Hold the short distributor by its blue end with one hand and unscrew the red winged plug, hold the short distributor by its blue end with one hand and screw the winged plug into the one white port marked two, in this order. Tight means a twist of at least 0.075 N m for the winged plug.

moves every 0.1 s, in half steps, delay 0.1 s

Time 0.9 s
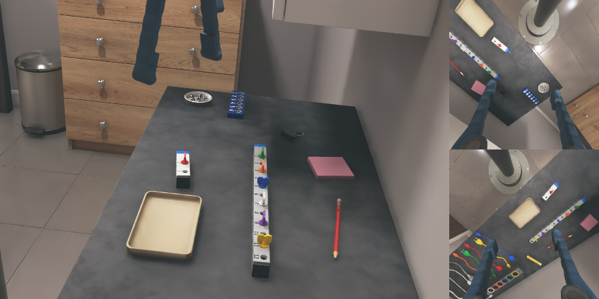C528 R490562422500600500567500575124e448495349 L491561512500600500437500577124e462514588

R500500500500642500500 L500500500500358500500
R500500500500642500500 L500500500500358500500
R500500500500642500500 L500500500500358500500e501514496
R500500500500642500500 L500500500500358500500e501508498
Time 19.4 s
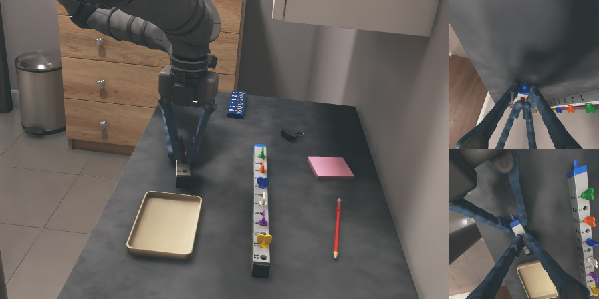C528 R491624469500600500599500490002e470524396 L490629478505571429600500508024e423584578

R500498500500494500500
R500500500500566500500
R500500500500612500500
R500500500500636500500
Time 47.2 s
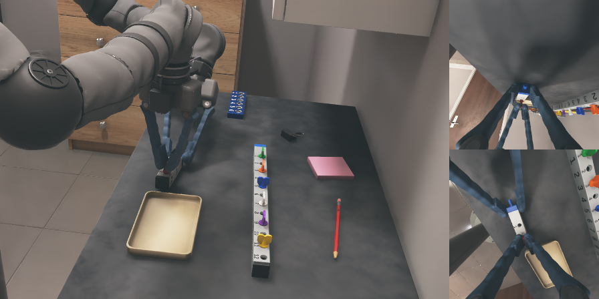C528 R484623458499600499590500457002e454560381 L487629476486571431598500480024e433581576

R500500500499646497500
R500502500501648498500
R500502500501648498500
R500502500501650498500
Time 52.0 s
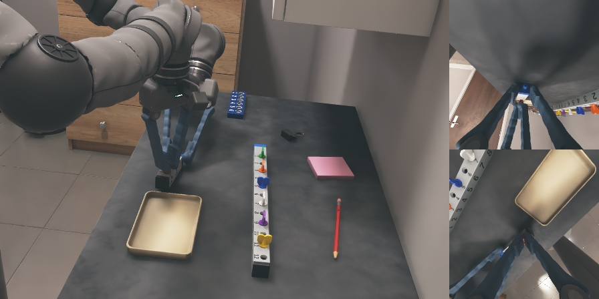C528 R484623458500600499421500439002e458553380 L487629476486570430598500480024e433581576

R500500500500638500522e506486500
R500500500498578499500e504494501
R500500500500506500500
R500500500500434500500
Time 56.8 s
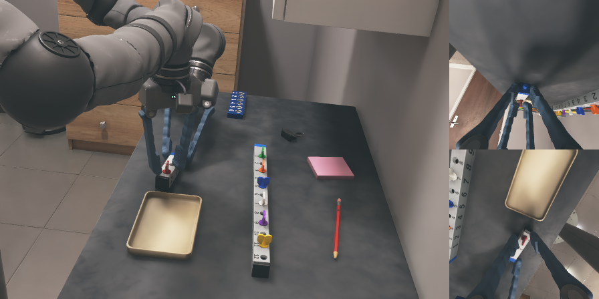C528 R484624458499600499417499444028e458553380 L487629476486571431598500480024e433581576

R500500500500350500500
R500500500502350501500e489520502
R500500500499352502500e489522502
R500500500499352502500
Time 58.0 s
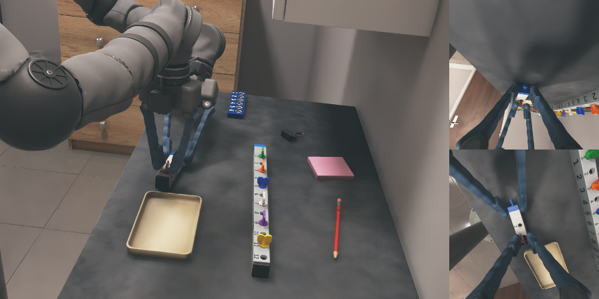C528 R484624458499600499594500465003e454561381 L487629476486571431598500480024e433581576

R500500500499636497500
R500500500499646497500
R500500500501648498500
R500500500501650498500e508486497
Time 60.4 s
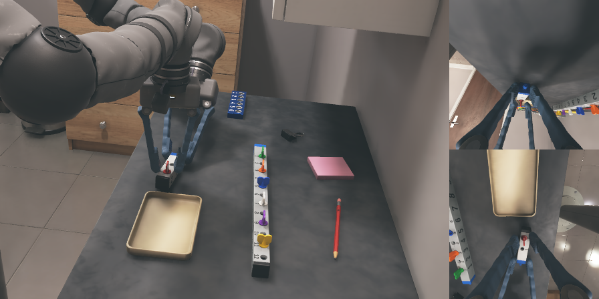C528 R484624459500600499402499481028e458552380 L487629476486571431598500480024e433581576

R500500500500352500500e489522500
R500500500499350502500e489522502
R501500498499350502500
R500500500499350502500
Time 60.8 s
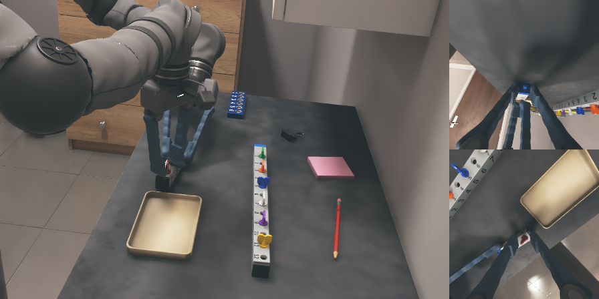C528 R484624458500600499447499415028e457555380 L487629476486571431598500480024e433581576

R500500500501350503500
R499500502501350503500
R500500500502350501500e489520502
R500500500502350501500e489522502
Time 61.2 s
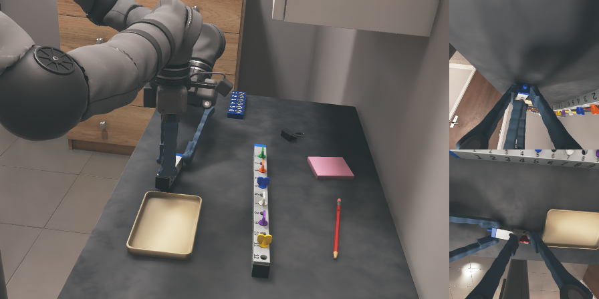C528 R484624458499600499527499404028e456557381 L487629476486571431598500480024e433581576

R500500500500350500500e489522502
R501500498500362500472e490518503
R500500500500422500500
R500500500500494500500
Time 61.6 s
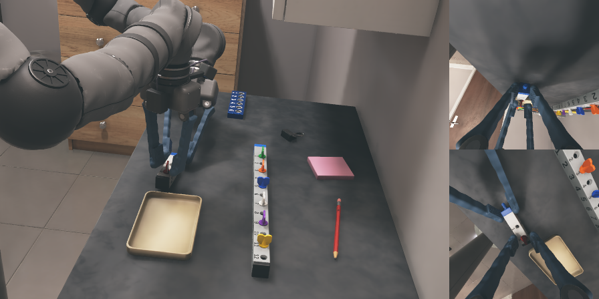C528 R484624458500600499589500455028e454560381 L487629476486571431598500480024e433581576

R500500500500566500500
R500500500500612500500
R500500500500636500500
R500500500499646497500e507486498
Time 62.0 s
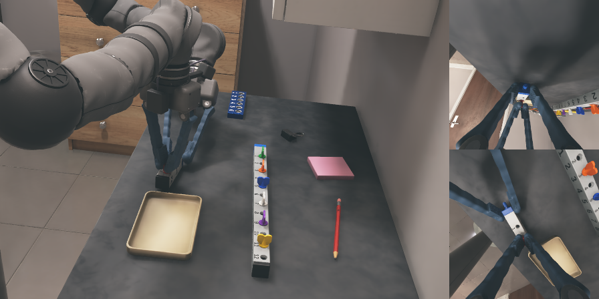C528 R484624458500600499582500442002e454560381 L487629476486570430598500480024e433581576

R500498500499648497500
R500500500499650497500
R500500500501650498500
R500500500501650498500
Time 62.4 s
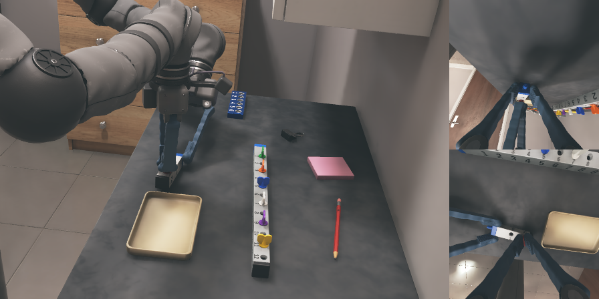C528 R484624458500600499514499401002e456557380 L487629476486570430598500480024e433581576

R500500500501650498500e507484498
R500500500500650500500e507486498
R500500500500650500500e506486500
R500500500500650500500e509484499
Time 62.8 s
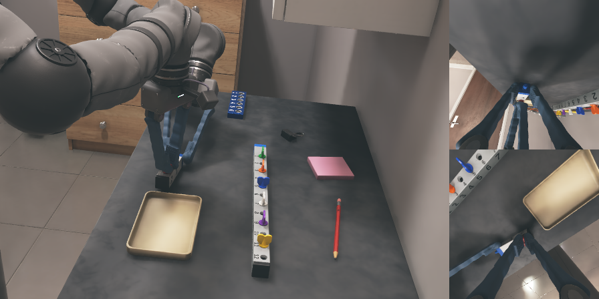C528 R484624458500600499428499431002e457554380 L487629476486571431598500480024e433581576

R500500500498650499500e509482499
R500500500498638499522e509484499
R500500500500578500500
R500498500500506500500
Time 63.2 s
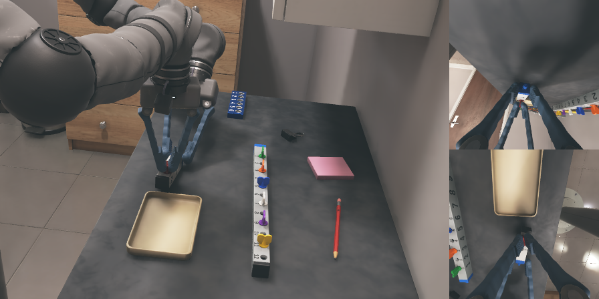C528 R484624458500600499400500495002e458552380 L487629476486571431598500480024e433581576

R500500500500434500500
R500500500500388500500
R500500500499364502500
R500500500499354502500
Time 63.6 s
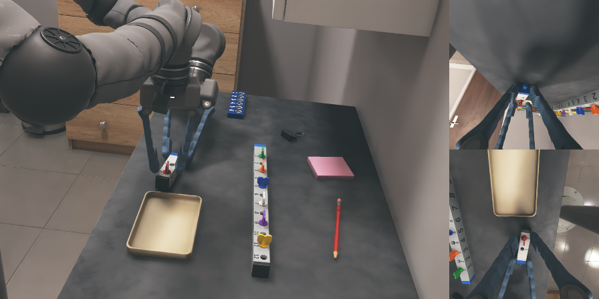C528 R484624458500600499402500481028e458552380 L487629476486571431598500480024e433581576

R500500500499352502500e490520503
R500500500501352503500e489524502
R500500500501350503500
R500500500502350501500
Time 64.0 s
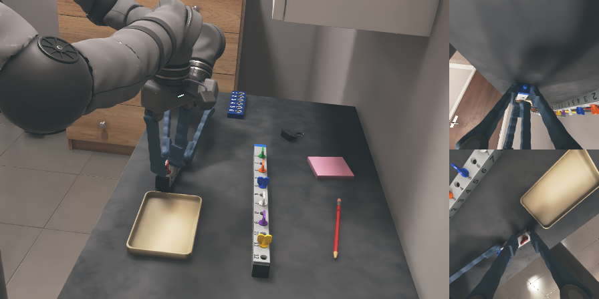C528 R484624458499600499456499410028e457556380 L487629476486571431598500480024e433581576

R500500500500350500500
R498500499500350500500
R500500500500350500500e490518503
R500500500499350502500e488520504
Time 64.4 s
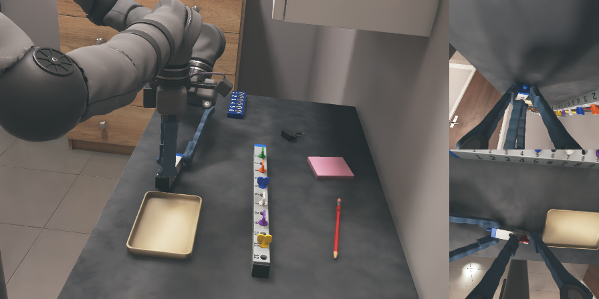C528 R484624458500600499527499404028e456557381 L487629476486571431598500480024e433581576

R500500500501352503500
R500500500499358502500
R500500500500398500500
R500502500500442500500
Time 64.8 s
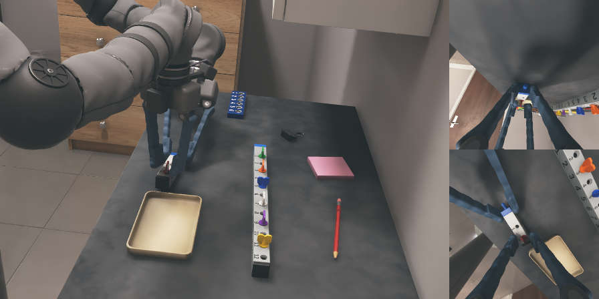C528 R484624458500600499589500455028e454560381 L487629476486571431598500480024e433581576

R500500500
hold
R500500500500498500500
hold
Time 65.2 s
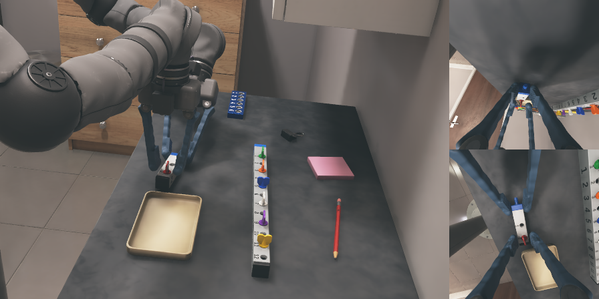C528 R484624458500600499598500479028e454561381 L487629476486571431598500480024e433581576

hold
hold
R500500500500522500472
R500500500500550500500
R500500500500588500500
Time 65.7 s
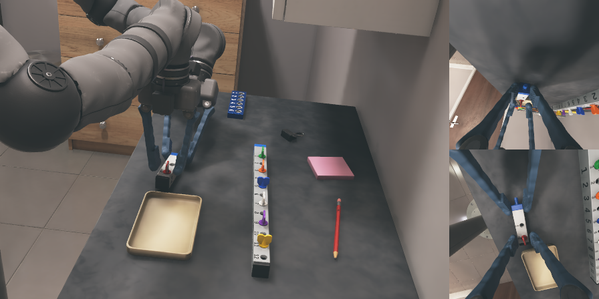C528 R484624458500600499597500477028e454561381 L487629476486571431598500480024e433581576

R500500500501618498500e505490498
R500500500501636498500e505490498
R500500500501646498500e505488498
R500500500501648498500e507486498
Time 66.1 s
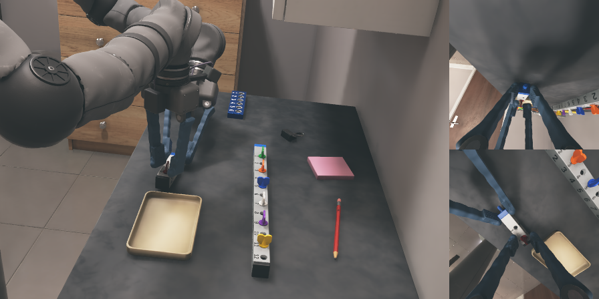C528 R484624458500600499562499422021e455559381 L487629476486571431598500480024e433581576

R500500500500650500500e509484499
R500500500498650499500e509482499
R500500500498650499500e511482500
R500500500499650497500e509482499
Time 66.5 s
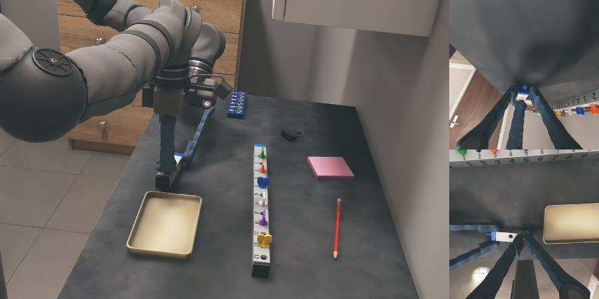C528 R484624458499600499494499400002e456557380 L487629476486570430598500480024e433581576

R500500500501650498500e510482497
R500498500501650498500e508482497
R501498498500650500500e509482499
R501498498500650500500
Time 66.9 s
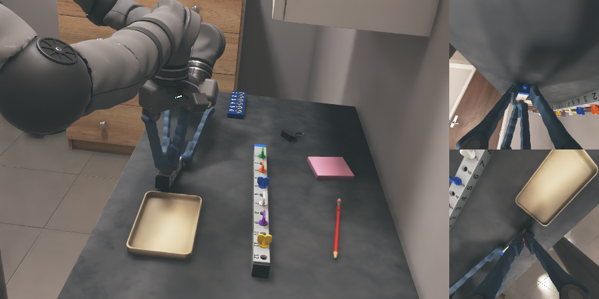C528 R484624459500600499422500437002e457554380 L487629476486570430598500480024e433581576

R501500498500644500500
R500500500500620500500
R500500500500590500500
R500500500500554500500
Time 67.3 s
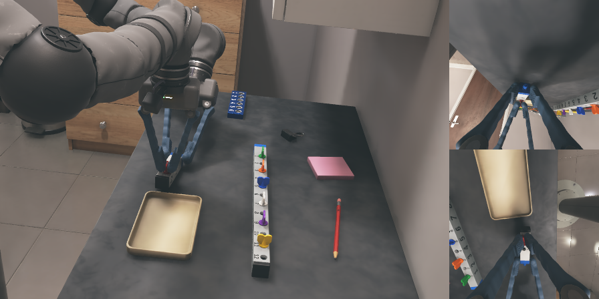C528 R484624458500600499401500511002e459551380 L487629475486571431598500480024e433581576

hold
hold
hold
hold
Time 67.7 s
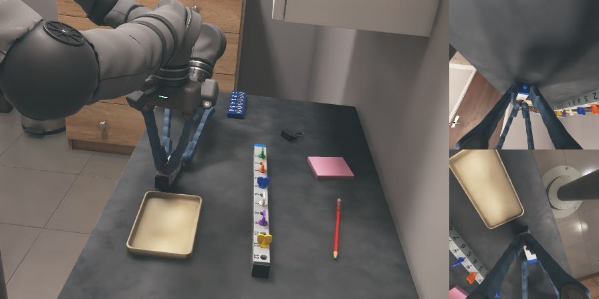C528 R484624459500600499406500533003e459550380 L487629476485571431598500479024e433580576

R501498498500500500528
R501498498500496500500 L499500502500498500526
hold
hold
L500500500
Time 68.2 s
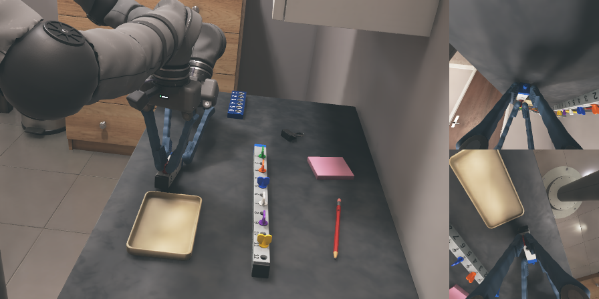C528 R484624458500600499405500532014e459550380 L487629476486571431598500480040e433581576

hold
hold
R500498500 L499498502
R499482502 L502486511
R499460502 L505466526
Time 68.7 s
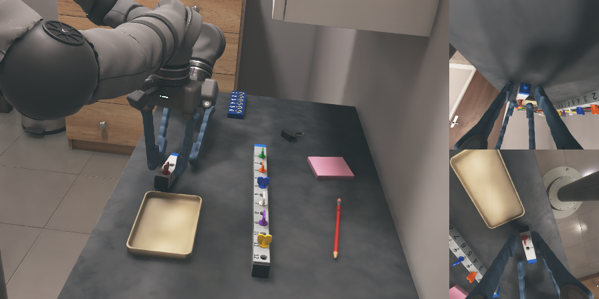C528 R484624458500600499405500532034e459550380 L487629476486571431598500480050e433581576

R500426500 L510436542
R500404500e522438493 L510412553
R500402500e521438495 L507410548
R500420500 L505424538
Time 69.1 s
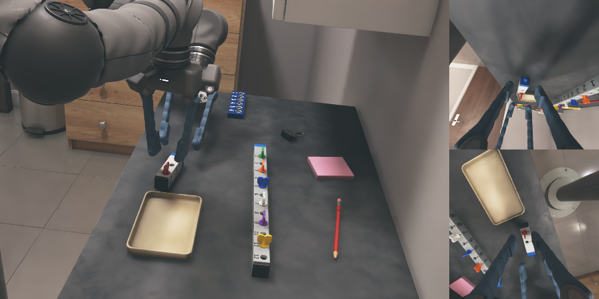C528 R484614459500600499405500532034e461544379 L488620481486571431598500480050e434576581

R500450500 L502452522
hold
hold
hold
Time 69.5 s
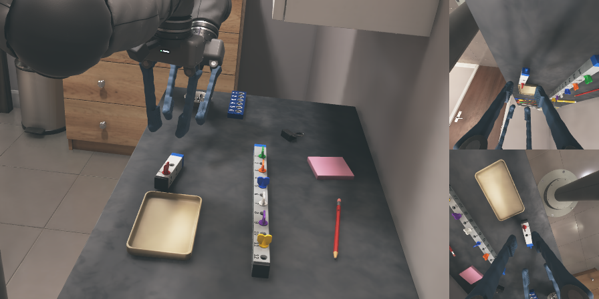C528 R484604458500600499405500532034e463537378 L489611486486571431598500480050e434572585

hold
hold
hold
hold
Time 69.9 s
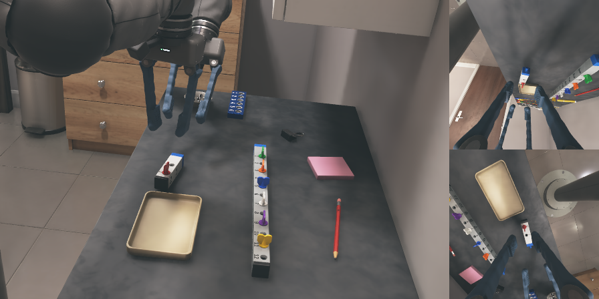C528 R484604459500600499405500532034e463537378 L489610486486571431598500480050e434572585

hold
hold
hold
hold
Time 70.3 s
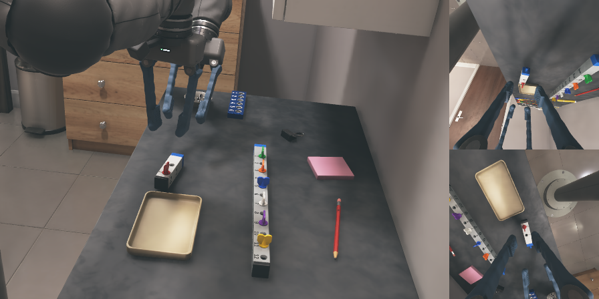C528 R484604459500600499405500532034e463537378 L489610486486571431598500480050e434572585

done
